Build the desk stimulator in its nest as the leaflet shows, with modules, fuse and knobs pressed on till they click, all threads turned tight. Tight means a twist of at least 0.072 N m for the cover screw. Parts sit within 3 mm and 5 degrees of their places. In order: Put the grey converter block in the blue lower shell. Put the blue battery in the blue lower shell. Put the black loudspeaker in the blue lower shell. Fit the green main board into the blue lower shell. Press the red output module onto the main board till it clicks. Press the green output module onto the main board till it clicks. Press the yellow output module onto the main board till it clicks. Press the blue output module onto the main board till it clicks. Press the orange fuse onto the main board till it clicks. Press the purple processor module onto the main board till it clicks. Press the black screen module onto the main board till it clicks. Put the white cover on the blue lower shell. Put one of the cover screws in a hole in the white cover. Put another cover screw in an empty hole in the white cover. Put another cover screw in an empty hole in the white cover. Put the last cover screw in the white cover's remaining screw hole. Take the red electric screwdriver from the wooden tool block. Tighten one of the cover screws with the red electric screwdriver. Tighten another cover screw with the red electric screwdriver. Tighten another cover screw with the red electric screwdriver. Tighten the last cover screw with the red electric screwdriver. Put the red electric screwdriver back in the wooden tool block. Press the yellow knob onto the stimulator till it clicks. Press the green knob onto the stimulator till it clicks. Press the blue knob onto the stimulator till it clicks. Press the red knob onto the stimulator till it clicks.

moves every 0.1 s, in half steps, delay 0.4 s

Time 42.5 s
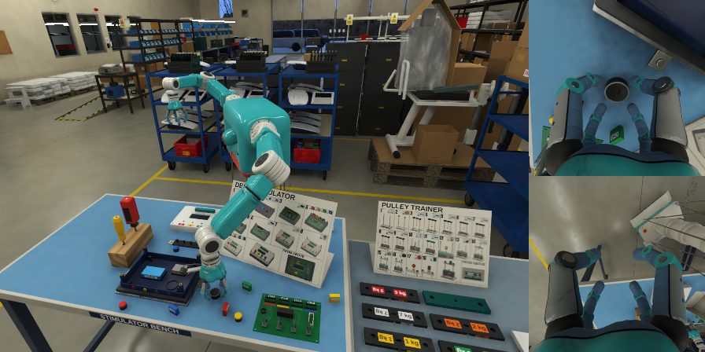C527 R374619663501600500543500410061t500463623i537500623m500537623r463500623e411573725 L459697424500600500415500553050t500532623i531500623m500468623r468500623e507601458

hold
Lt500492500i491500500m500508500r509500500
Lt500496499i494500498m500505498r506500498
Lt500485494i478500491m500522491r522500491
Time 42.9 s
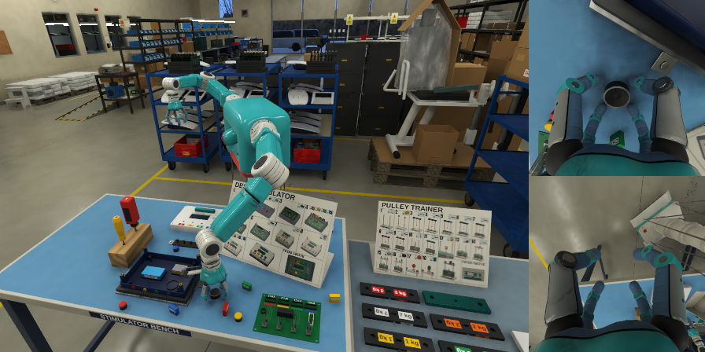C527 R374619663501600500543500410061t500463623i537500623m500537623r463500623e411573725 L459699424500600500415500553050t500532623i531500623m500468623r468500623e506603457

L502498500t500495500i495500500m500505500r505500500
Lt500501502i504500502m500500502r496500502
Lt500492497i486500495m500511496r514500495
Lt500478487i468500479m500530481r532500479
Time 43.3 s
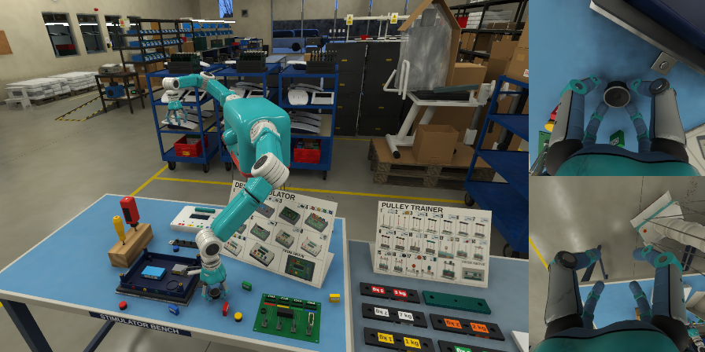C527 R374619663501600500543500410061t500463623i537500623m500537623r463500623e411573725 L459699424500600500415500553040t500526623i525500622m500474622r474500622e506603458

Lt500469478i458500466m500540467r541500466
Lt500471480m500538469r540500468
Li461500468r539500469
L496480502500502502500i461500469
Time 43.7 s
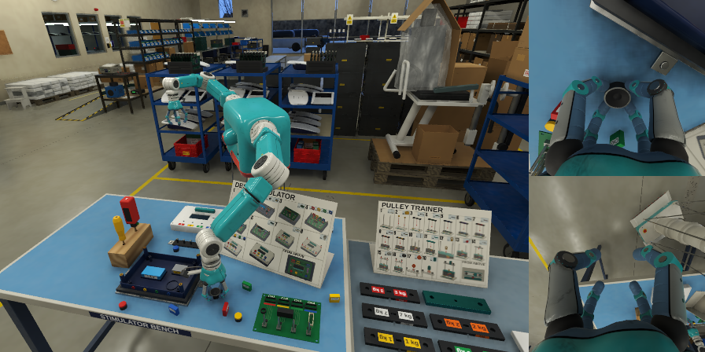C527 R374619663501600500543500410061t500463623i537500623m500537623r463500623e411573725 L459699424500600500415500553031t500523622i522500622m500479622r478500622e506603457

L488452503
L476422507500510500500
L461402510500520498500
L441400512500526500500
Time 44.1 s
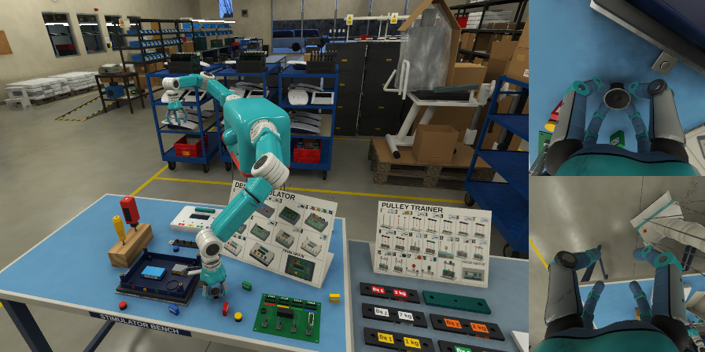C527 R374619663501600500543500410061t500463623i537500623m500537623r463500623e411573725 L459699424500600500415500553029t500522621i521500621m500480621r479500621e506603457

L423412515500530500500
L407448518500530500500
L397498520500530500500
L405542520500528500500
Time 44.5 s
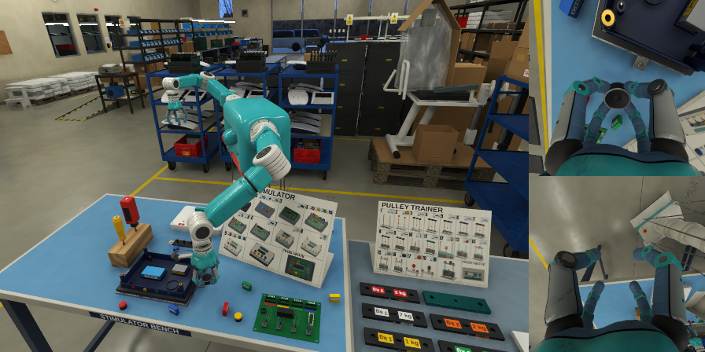C527 R374619663501600500543500410061t500463623i537500623m500537623r463500623e411573725 L452681426500600500421500561029t500522621i521500621m500480621r479500621e508596458

L425566515500524500500e419550509
L449568511500518500500
L469558508498510500500
L486544505
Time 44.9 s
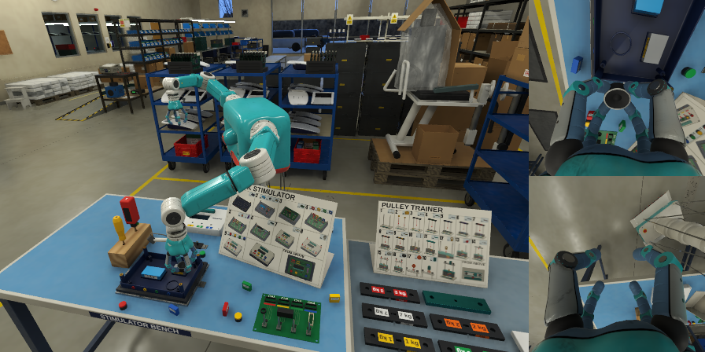C527 R374619663501600500543500410061t500463623i537500623m500537623r463500623e411573725 L431675430500600500437500578029t500522621i521500621m500480621r479500621e496598458

L494526502
L500514500
hold
L502500500
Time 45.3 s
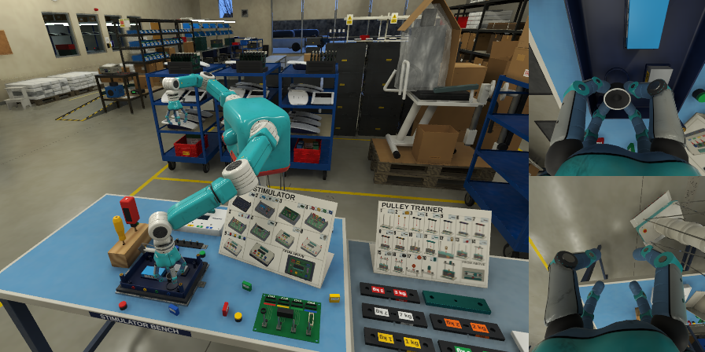C527 R374619663501600500543500410061t500463623i537500623m500537623r463500623e411573725 L421689432500600500446500584029t500522621i521500621m500480621r479500621e482608460

Lt500471480m500537471r538500470
hold
hold
L502498500502500502500
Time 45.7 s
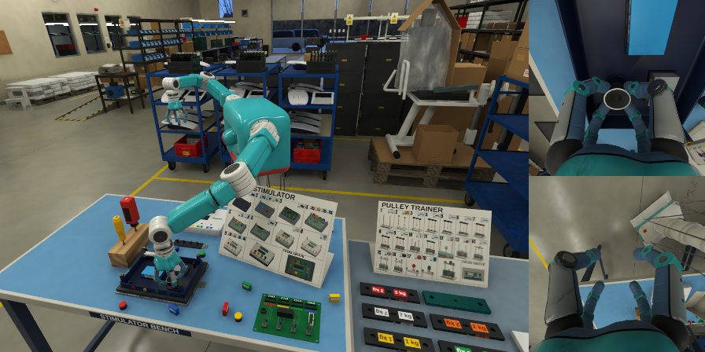C527 R374619663501600500543500410061t500463623i537500623m500537623r463500623e411573725 L420693432500600500446500584029t500522621i521500621m500480621r479500621e480611461

L502498500502500504500
L502500500
L500500500
L500502502
L502506502
L502508500
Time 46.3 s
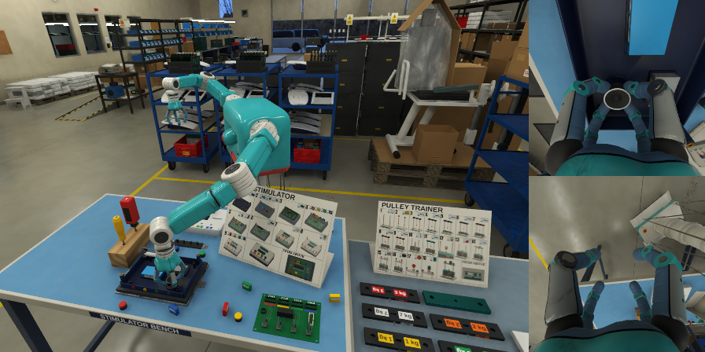C527 R374619663501600500543500410061t500463623i537500623m500537623r463500623e411573725 L420693432499600500446499584029t500522621i521500621m500480621r479500621e481611461

L502508500
L502508502t500471479i461499469r538499471
L502508500
L502508500
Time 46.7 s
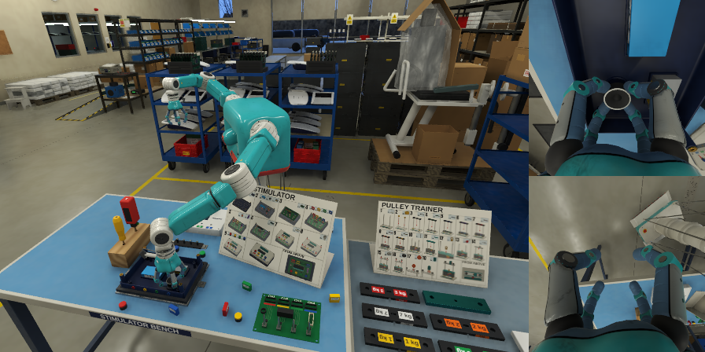C527 R374619663501600500543500410061t500463623i537500623m500537623r463500623e411573725 L420694432498600500446499584029t500522621i521500621m500480621r479500621e481612461

L502498500
hold
hold
hold
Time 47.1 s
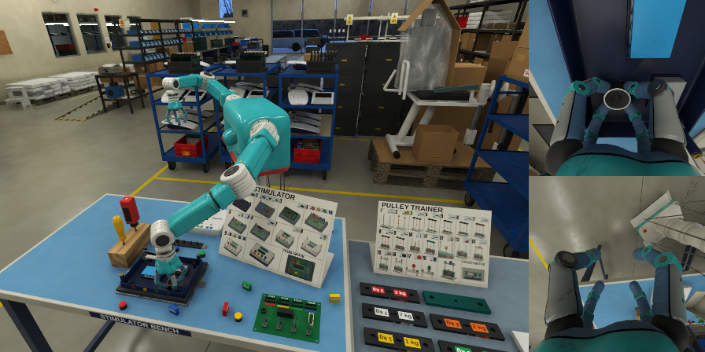C527 R374619663501600500543500410061t500463623i537500623m500537623r463500623e411573725 L420696432498600500446499584029t500521621i521500621m500480621r479500621e480613461

hold
hold
Lt500473481i464499473m500535475r536499475
Lt500487493i481499491m500518491r518499491
Lt500501500i500500501m500500501r500500501
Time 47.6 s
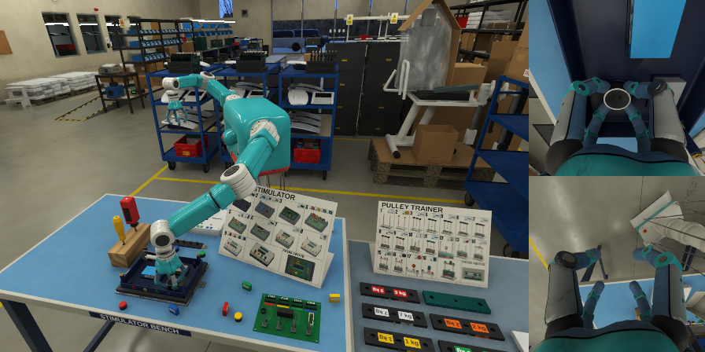C527 R374619663501600500543500410061t500463623i537500623m500537623r463500623e411573725 L420696432498600500446499584029t500521621i521500621m500480621r479500621e480613461

Lt500502500i501500500m500499500r499500500
Lt500502500i502500500m500497500r498500500
Lt500503500i503500500m500497500r497500500
Lt500506501i507500501m500493501r494500501
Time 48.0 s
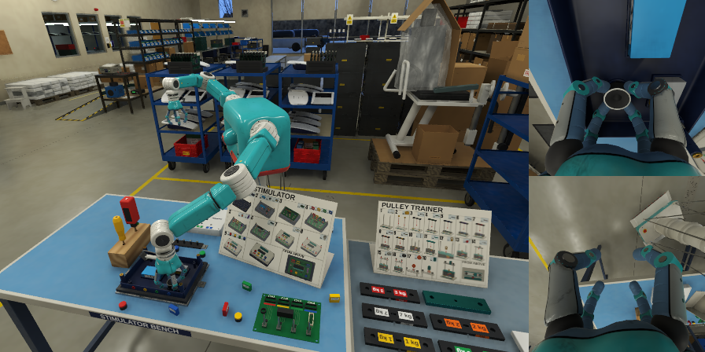C527 R374619663501600500543500410061t500463623i537500623m500537623r463500623e411573725 L420696432499600500446499584030t500522621i521500621m500479621r478500621e480613461

Lt500507501i510500501m500491501r493500501
Lt500504501i507500501m500489501
Lt500502501m500489502
L504496498t500501501m500489502
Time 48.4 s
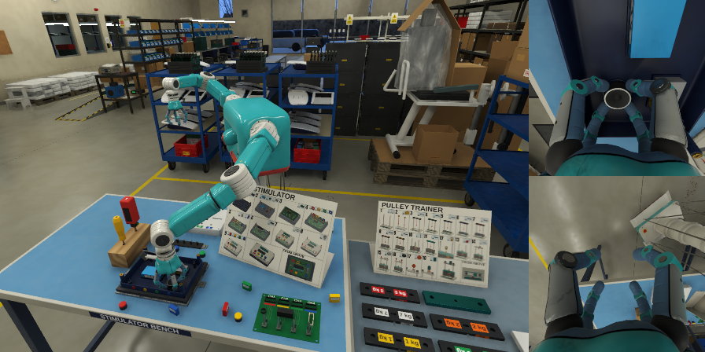C527 R374619663501600500543500410061t500463623i537500623m500537623r463500623e411573725 L420696432498600500446499584036t500526621i524500622m500477621r475500622e480613461

L506472496m500489502r499500501
L510438495500496500500m500489501
L525416492502476500500m500493501
L539410488502450500500m500501500
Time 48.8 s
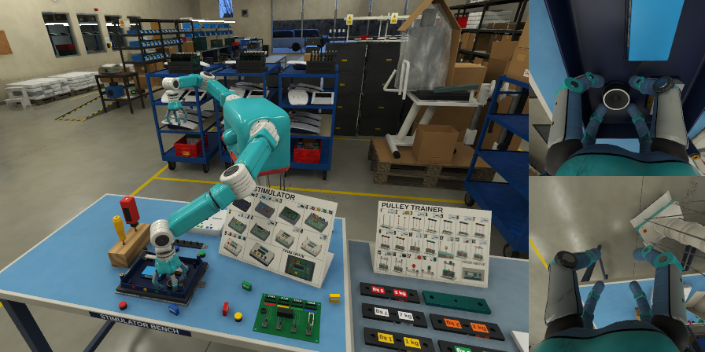C527 R374620663501600500543500410061t500463623i537500623m500537623r463500623e411573725 L420696433498600501446499584047t500531623i532500623m500471622r469500623e480613461

L557430483502434500500m500505500
L569456480502428500500m500506499
L576478477502426498500
L578490475502424498500
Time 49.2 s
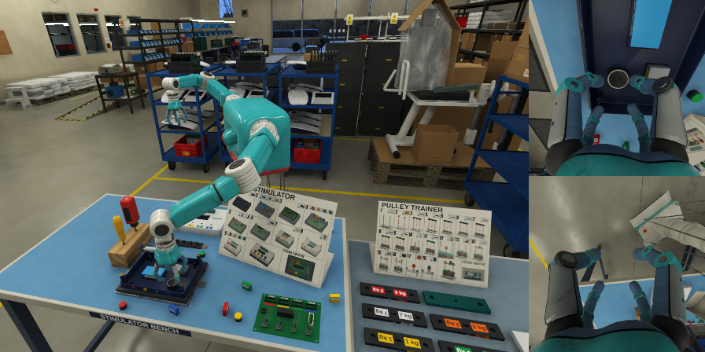C527 R374619663501600500543500410061t500463623i537500623m500537623r463500623e410573725 L424683431498600501436498577057t500532623i532500623m500461624r468500623e484607460

L580496477502424498500m500501500
L580498477502426498500
L580498477502426500500
L580498475500424500500
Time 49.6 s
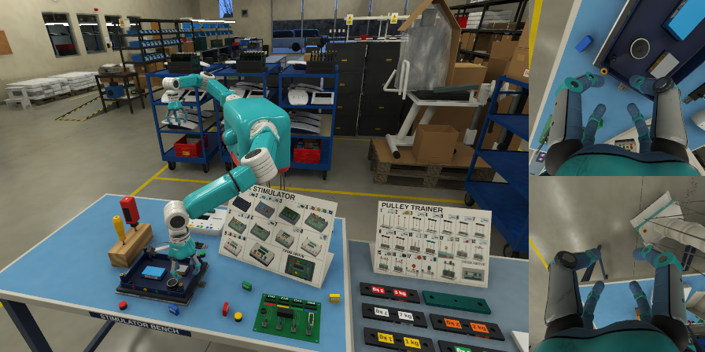C527 R374619663501600500543500410061t500463623i537500623m500537623r463500623e410573725 L438675426499600501405499532052t500532623i532500623m500467623r468500623e498598458

L582498477500424498500
L580498477502426498500
L580498475502426498500
L580498475500426498500
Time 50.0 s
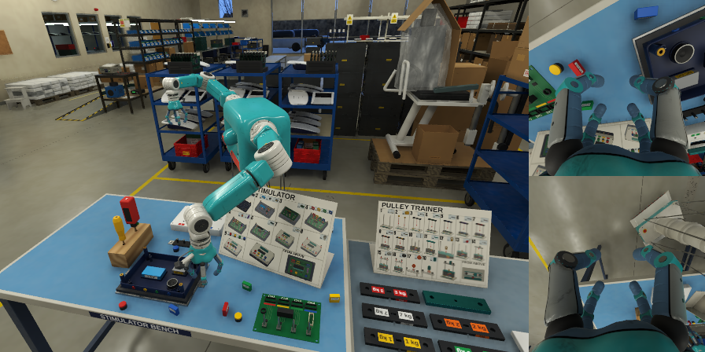C527 R374619663501600500543500410061t500463623i537500623m500537623r463500623e410573725 L455675421498600501403499476051t500532623i532500623m500468623r468500623e509592458

L580498477500426500500
L580498477500426500500
L580498475500426498500
L580498475500426498500
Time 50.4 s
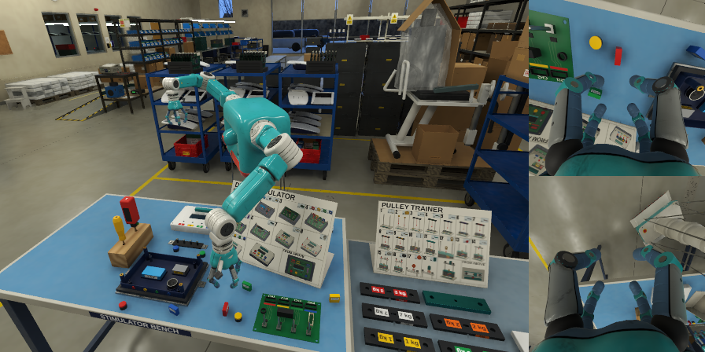C527 R374619663501600500543500410061t500463623i537500623m500537623r463500623e410573725 L473675416500600501432500427051t500532623i532500623m500468623r468500623e517588460

L580500477500426500500
L580500477500426500500
L584500475500428500500
L584506475500432500500
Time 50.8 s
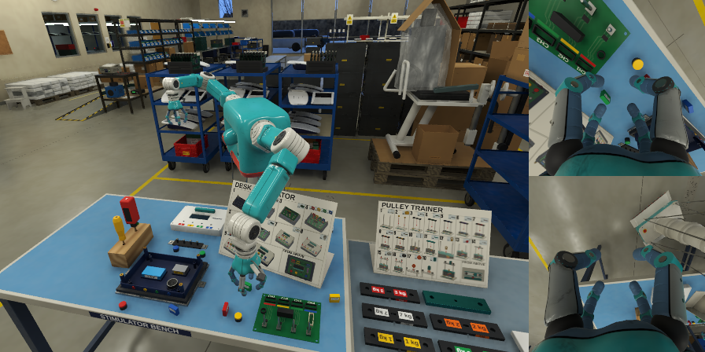C527 R374619663501600500543500410061t500463623i537500623m500537623r463500623e410573725 L490675410500600500481500402051t500532623i532500623m500468623r468500623e522584462

L571516478500450500500
L551526485500474498500
L529522492500490498500
L510512499
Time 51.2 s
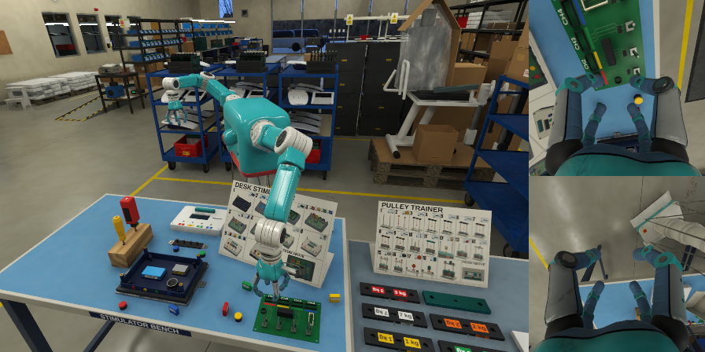C527 R374619663501600500543500410061t500463623i537500623m500537623r463500623e411573725 L508675405499600500536500407051t500532623i532500623m500468623r468500623e524583463

L502502500500500500500
hold
hold
hold
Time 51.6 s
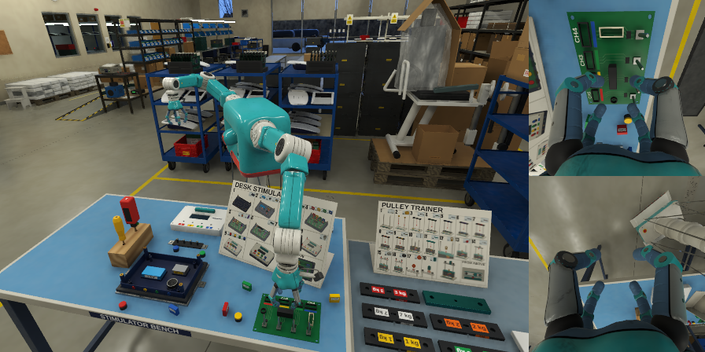C527 R374619663501600500543500410061t500463623i537500623m500537623r463500623e411573725 L517680402500600500553500415051t500532623i532500623m500468623r468500623e524588462

hold
L500520508t500496500i496500500m500505500r504500499
L497544514t500491498i488500497m500513497r514500496
L497558514t500497500i498500500m500503500r503500500
L498558508t500491497i488500496m500512496r513500496e483534491
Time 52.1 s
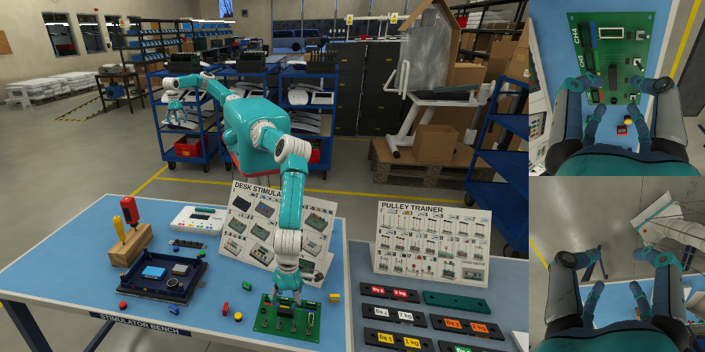C527 R374619663501600500543500410061t500463623i537500623m500537623r463500623e411573725 L517680402500600500553500415051t500532623i532500623m500468623r468500623e524588462

L500546504t500502501i503500501m500497501r496500501
L498532502r496500501
L502518502i506500502
L502506500
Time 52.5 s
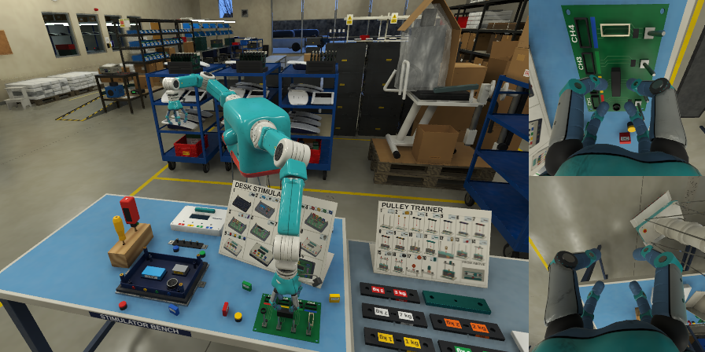C527 R374619663501600500543500410061t500463623i537500623m500537623r463500623e411573725 L516689404500600500553500415037t500526622i525500622m500475622r476500622e523592461

L502500500i501500501
hold
hold
hold
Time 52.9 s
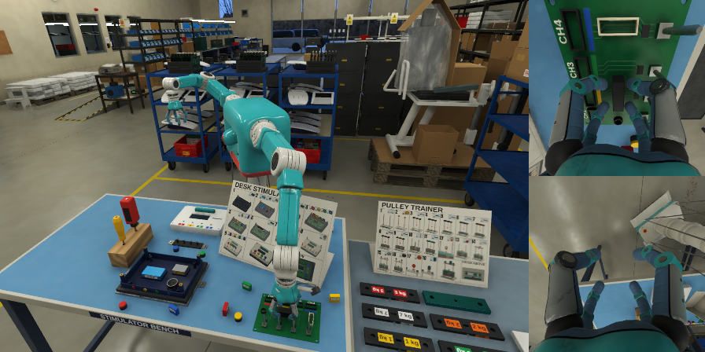C527 R374619663501600500543500410061t500463623i537500623m500537623r463500623e411573725 L516697405500600500553500415040t500527623i527500622m500474623r474500622e520597460

Lt500492500i492500500m500507500r508500500
Lt500488500i488500500m500511500r511500500
Lt500488500i488500500m500511500r511500500
Lt500495497i491500496m500508497r508500497
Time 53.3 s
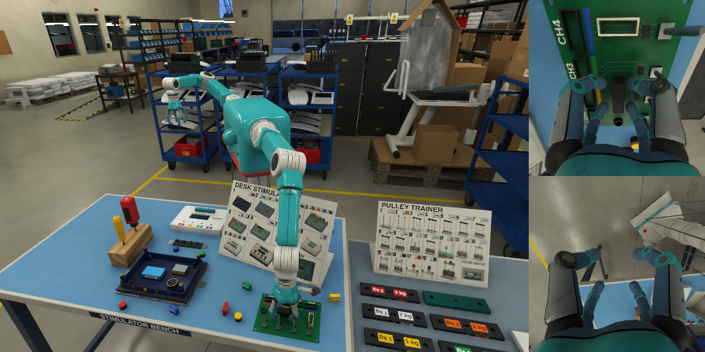C527 R374619663501600500543500410061t500463623i537500623m500537623r463500623e411573725 L516697404500600500553500415042t500528623i528500623m500473623r472500623e520598460

Lt500489492i482500488m500517489r518500489
Lt500482487i473500480m500526481r527500481
Lt500480487i472500480m500527481r528500480
hold
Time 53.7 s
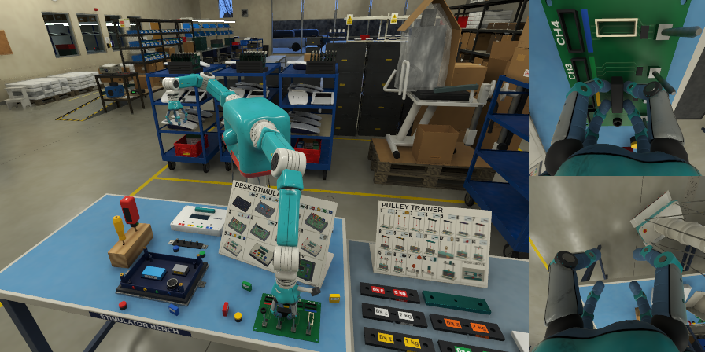C527 R374619663501600500543500410061t500463623i537500623m500537623r463500623e411573725 L516697404500600500553500415025t500519624i519500624m500480623r480500623e520598460

L494480502t500482489
L482452505
L457430513
L427422522t500480488i471500479m500529480r529500479
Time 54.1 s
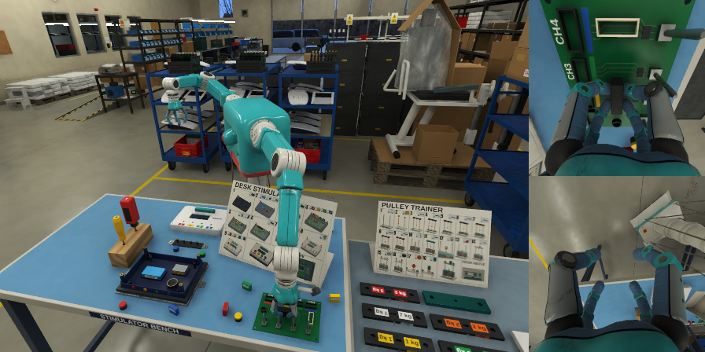C527 R374619663501600500543500410061t500463623i537500623m500537623r463500623e411573725 L516697404500600500553500415020t500517621i517500621m500483621r483500621e520598460

L404426526t500478485i467500474m500532475r533500474
L394434530t500475482i464500469m500535470r536500469
L388448533502498500500t500474481i463500467m500537468r537500467
L384460535
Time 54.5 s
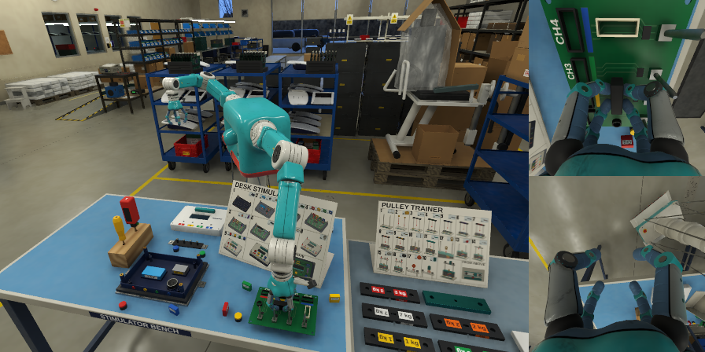C527 R374619663501600500543500410061t500463623i537500623m500537623r463500623e410573725 L512689406500600500553500415020t500517621i517500621m500483621r483500621e522590461

L380474535
L378484535
L378492537
L378496537
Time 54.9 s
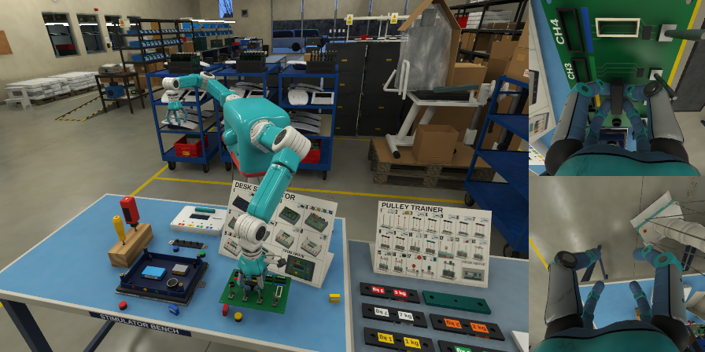C527 R374619663501600500543500410061t500463623i537500623m500537623r463500623e410573725 L489675412500600500553500415020t500516620i517500621m500483621r483500621e522583463

L378496537
L378496537
L384498535
L392500533
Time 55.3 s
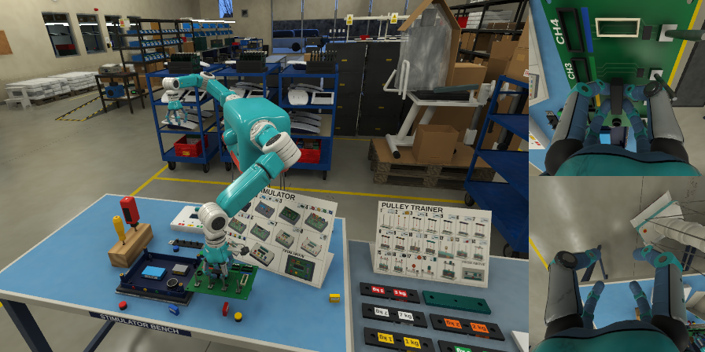C527 R374619663501600500543500410061t500463623i537500623m500537623r463500623e411573725 L463672420500600500554500416020t500516620i517500621m500483621r483500621e514587460

L410504528e425520507
L435510520
L463514512
L488516505t500475482m500537466r537500466
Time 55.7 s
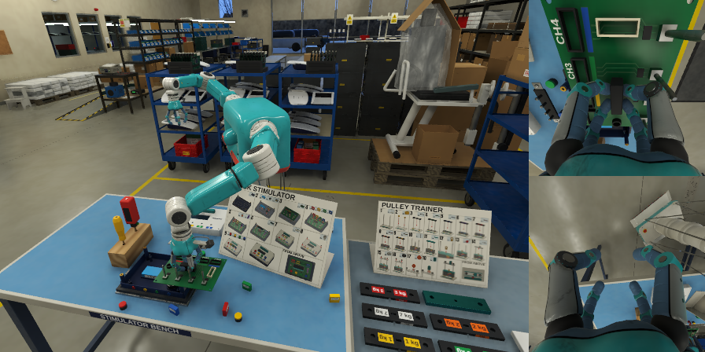C527 R374619663501600500543500410061t500463623i537500623m500537623r463500623e411573725 L436672428500600500554500416020t500516620i517500621m500483621r483500621e497595458

L500512500
L502506500
hold
hold
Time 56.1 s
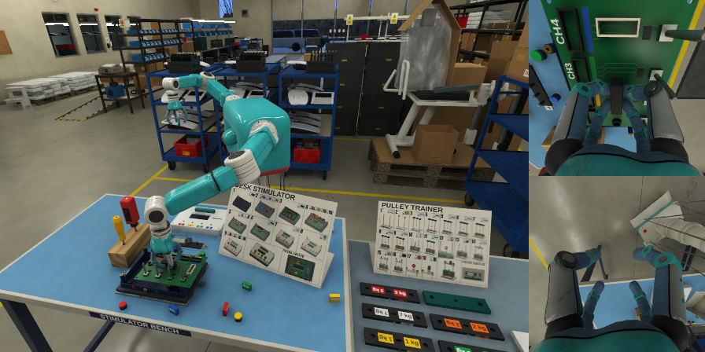C527 R374620663501600500543500410061t500463623i537500623m500537623r463500623e411574725 L421675433500600500554500416020t500516620i517500621m500483621r483500621e484600459

hold
hold
L483496517502500502500
L462496534
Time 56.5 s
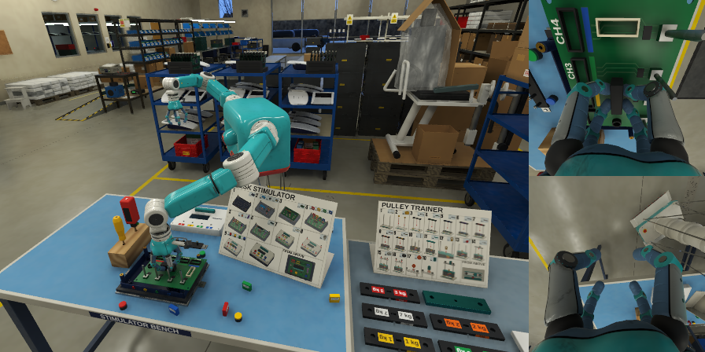C527 R374619663501600500543500410061t500463623i537500623m500537623r463500623e411574725 L420677433500600500554500416020t500516620i517500621m500483621r483500621e483601460

L451496541504498502500
L454498537
L464514530502498502500
L477530521
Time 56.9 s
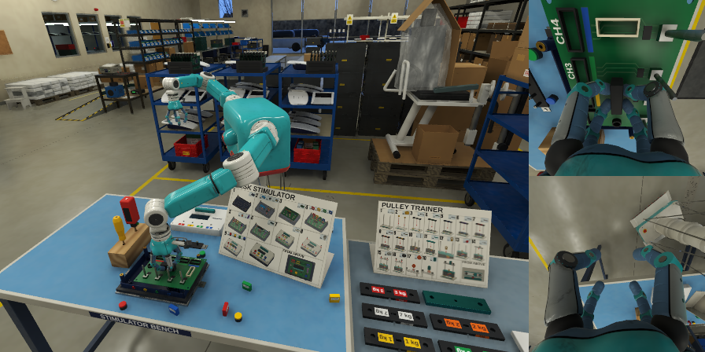C527 R374619663501600500543500410061t500463623i537500623m500537623r463500623e411574725 L419677434499600501554501416020t500516620i517500621m500483621r483500621e482601460

L489536511t500476483
L498534504
L502520500
hold
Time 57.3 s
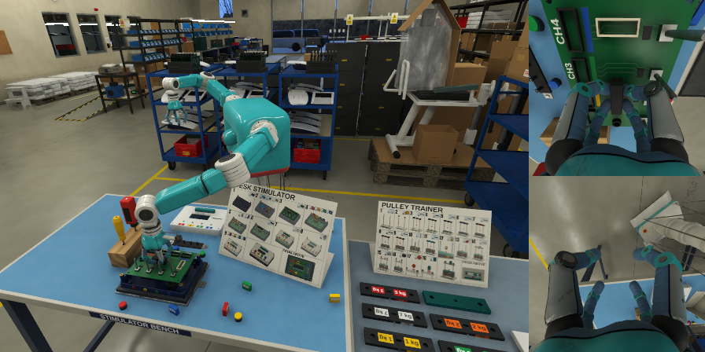C527 R374619663501600500543500410061t500463623i537500623m500537623r463500623e411574725 L409678442498600503555503417020t500516620i517500621m500483621r483500621e475603462

hold
hold
L502498500
L502500500
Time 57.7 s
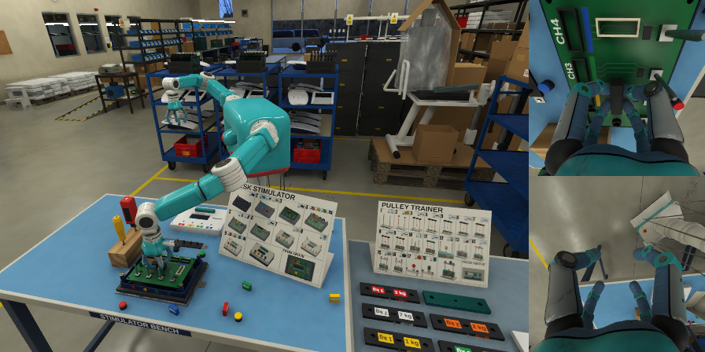C527 R374619663501600500543500410061t500463623i537500623m500537623r463500623e411574725 L407686443498600503555504417020t500516620i517500621m500483621r483500621e473608463

L502502500
L502504500
L502506500
L502506502
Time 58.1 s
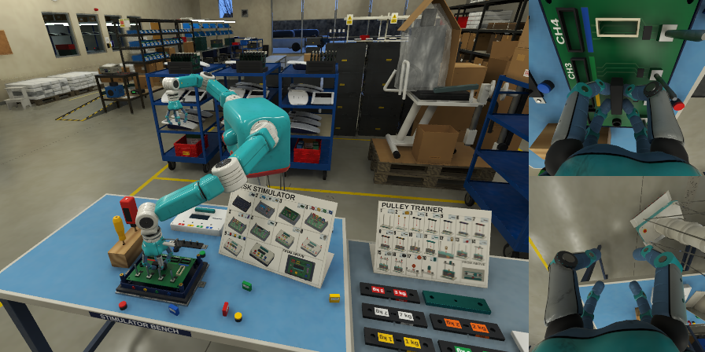C527 R374619663501600500543500410061t500463623i537500623m500537623r463500623e411574725 L408686443498600503555504417020t500516620i517500621m500483621r483500621e473608463

L502506502
L502508500
L502508500
L502506500
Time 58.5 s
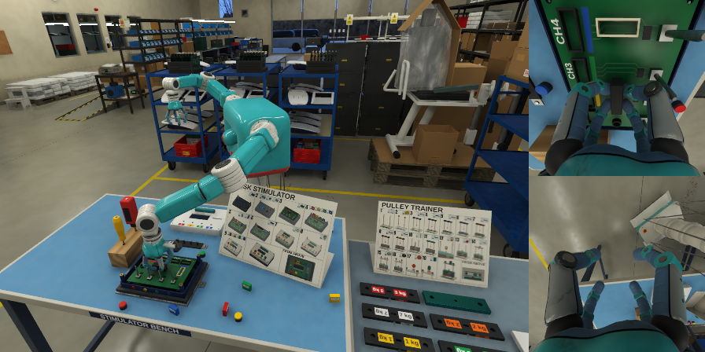C527 R374619663501600500543500410061t500463623i537500623m500537623r463500623e411574725 L408687443498600503555504417020t500516620i517500621m500483621r483500621e473609463

L502510500
L502514500
L500498500
hold
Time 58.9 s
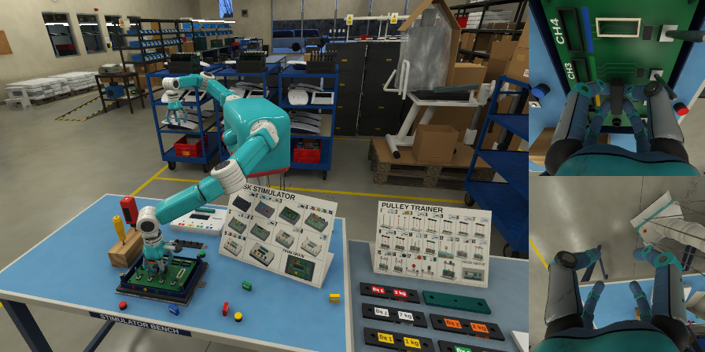C527 R374619663501600500543500410061t500463623i537500623m500537623r463500623e411574725 L408689443498600503555504417020t500516620i517500621m500483621r483500621e472610464

hold
hold
L502498500t500476484i463500468m500537465r537500465
L502498500
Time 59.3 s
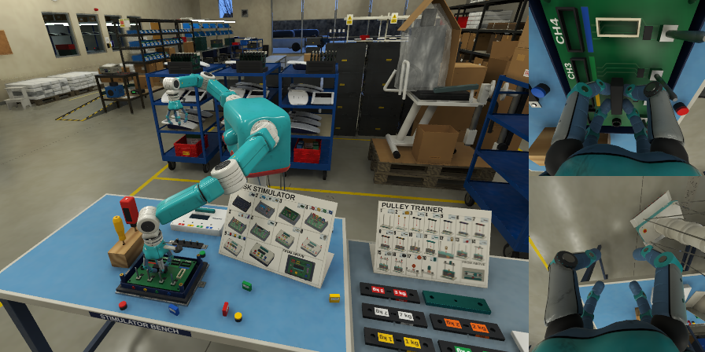C527 R375619663501600500543500410061t500463623i537500623m500537623r463500623e411574725 L408689443498600503555504417020t500516620i516500621m500483621r483500621e472610464

Lt500482489i470500478m500531476r531500476
Lt500493497i488500494m500512494r512500494
Lt500501500i501500500m500499500r499500500
Lt500502500i502500500m500498500r498500500
Lt500503500i503500500m500497500r496500500
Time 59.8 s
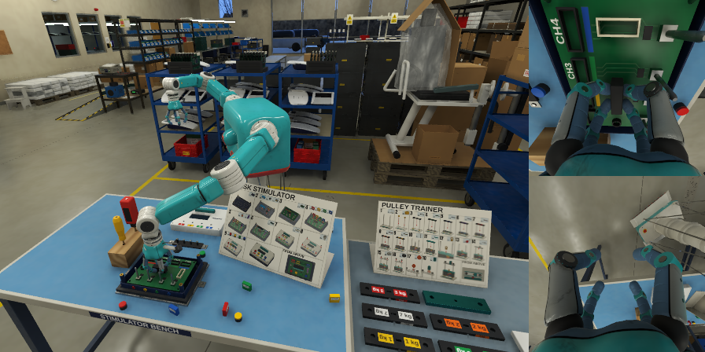C527 R374619663501600500543500410061t500463623i537500623m500537623r463500623e411574725 L407689443498600503555504417020t500516620i517500621m500483621r483500621e472610464

Lt500504500i504500500m500496500r496500500
Lr496500500
L502498502m500497500
Lt500502501i503500501m500497501r497500501
Lt500503501i504500501m500496501r496500501
L504492500t500504501i504500501
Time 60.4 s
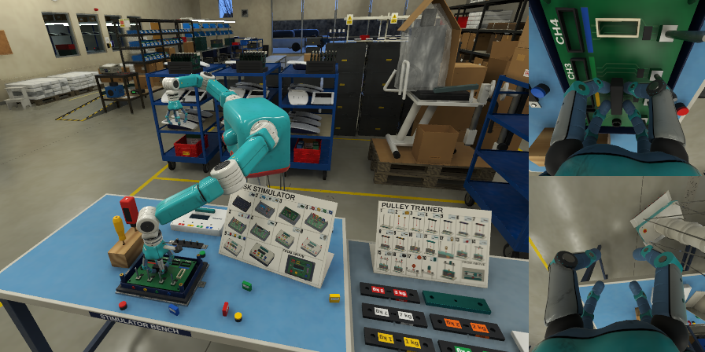C527 R374619663501600500543500410061t500463623i537500623m500537623r463500623e411574725 L408689443498600503555503417029t500521621i521500621m500479621r479500621e472610464

L516464497t500504501i504500501m500497501r497500501
L534434494502502500500t500503501
L569420488500506500500m500498501
L601424484500512500500
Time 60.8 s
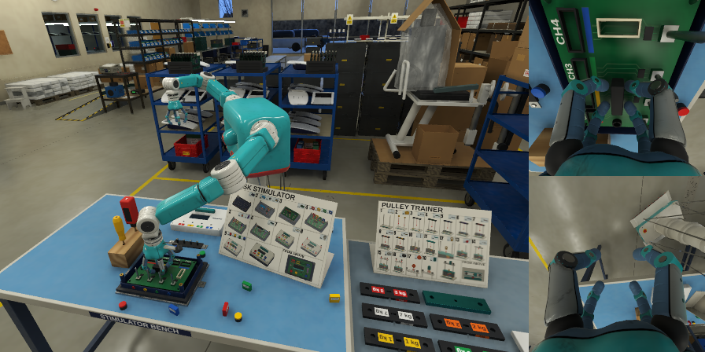C527 R374619663501600500543500410061t500463623i537500623m500537623r463500623e411574725 L408689443498600503555504417035t500524622i524500622m500475622r475500622e472610464

L621438481500514500500
L629454482498516500500r499500500
L633472480498516500500
L635490480500516498500
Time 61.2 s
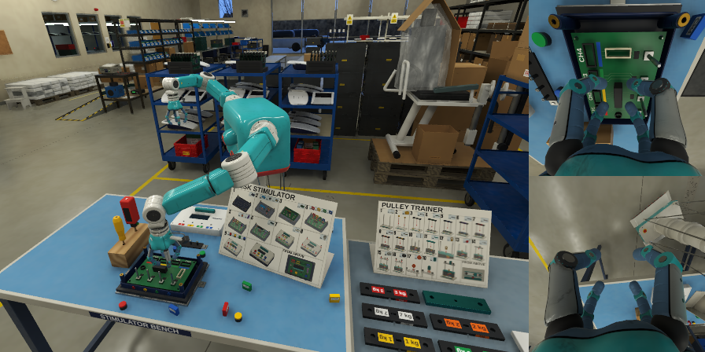C527 R374620663501600500543500410061t500463623i537500623m500537623r463500623e410574725 L418676441498600503552503415041t500527623i527500623m500473623r473500623e482602460

L636508478500516498500
L634522478498516498500
L625532482498514498500
L611536483498512498500
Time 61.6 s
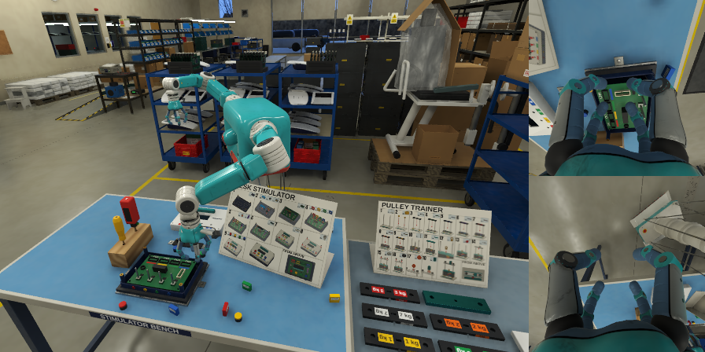C527 R374619663501600500543500410061t500463623i537500623m500537623r463500623e410574725 L447668437498600501542502409041t500527623i527500623m500473623r473500623e507589459

L587532485498508500500
L563526490500504500500
L534514496500502500500
L514504499
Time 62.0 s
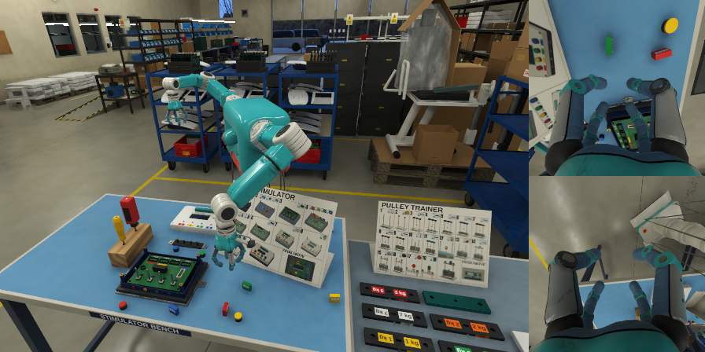C527 R374619663501600500543500410061t500463623i537500623m500537623r463500623e410574725 L475674432500600501531501405041t500527623i527500623m500473623r472500623e523580464

hold
hold
hold
L498522502t500498499i496500499m500505498r504500499
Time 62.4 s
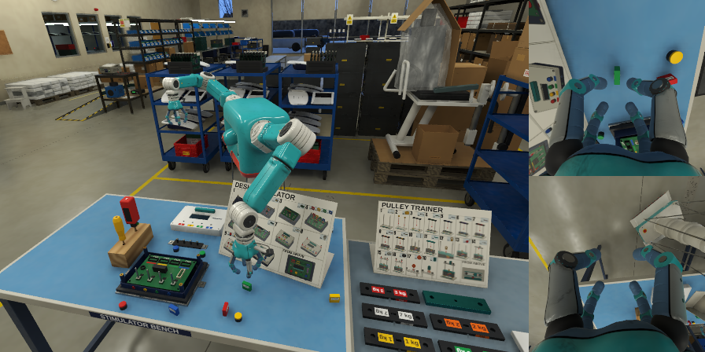C527 R374619663501600500543500410061t500463623i537500623m500537623r463500623e410574725 L486679431500600500528500404041t500527623i527500623m500473623r472500623e527578466

L498546502500502500500t500488496i482500493m500519492r518500493
L498558502t500496499i494500498m500507498r506500498
L498558502t500487494i481500491m500519491r519500491
L500546502t500505503i508500504m500491504r492500504
L502532500
